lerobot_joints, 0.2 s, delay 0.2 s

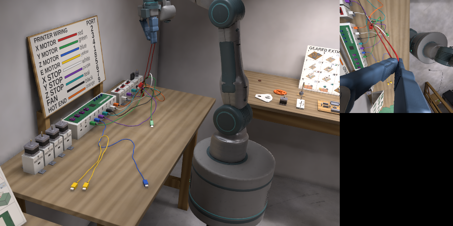R joints 17 7 78 1 104 -85, 436 -121 1291, -15 6 -99, -91 37 16, 0. Torso joints 143. Base. Camera -115 1342 1701, 26 -86 -43, -94 -33 7
{"j1.pos": 16.9, "j2.pos": 7.1, "j3.pos": 78.2, "j4.pos": 0.6, "j5.pos": 103.6, "j6.pos": -84.7, "grip.pos": 0, "t1.pos": 143.0, "forward.pos": 0.0, "left.pos": 0.0, "turn_left.pos": 0.0}

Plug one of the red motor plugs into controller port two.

{"j1.pos": 16.8, "j2.pos": 7.0, "j3.pos": 78.5, "j4.pos": 0.6, "j5.pos": 103.4, "j6.pos": -84.6, "grip.pos": 0, "t1.pos": 152.3, "forward.pos": -0.2, "left.pos": 0.0, "turn_left.pos": 0.0}
